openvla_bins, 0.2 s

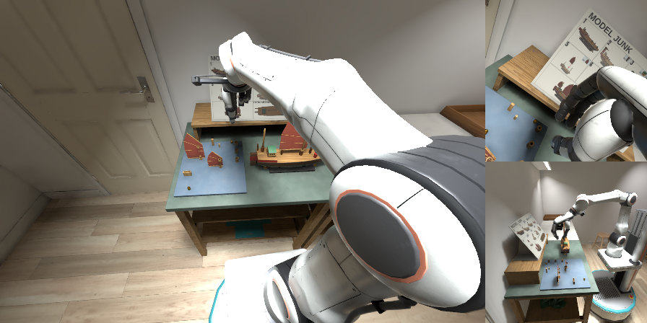R -42 -184 689, -1 61 79, -10 -79 61, 24, tips 21 44 176, 34 89 178, 9 89 178, -14 57 93, -30 55 84. Base. Head -8 47. Camera 648, 0 -68 -73

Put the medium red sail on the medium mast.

91 133 138 129 130 130 46 128 128 128 128 128 128 128 128 128 128 128 128 128 128 128 128 128 128 128 128
